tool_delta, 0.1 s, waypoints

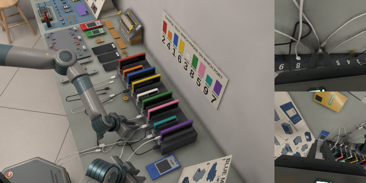R 6 912 383, 41 85 33, -62 0 78, 25. L -15 1105 730, 53 72 44, -64 1 77, 21. Base. Camera 1122, 0 75 66, 100 0 0

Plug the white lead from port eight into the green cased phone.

R500500500 L501500501500501500479 B500500500
